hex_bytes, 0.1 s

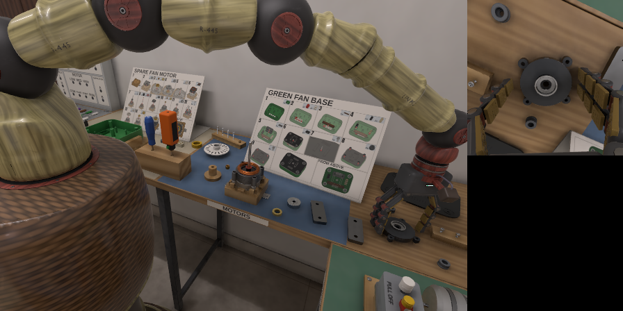R 448 461 473, -1 100 0, -100 -1 3, 102. Base. Camera 484, 1 48 88, 100 -3 0

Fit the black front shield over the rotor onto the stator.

800800800800800800744800800800
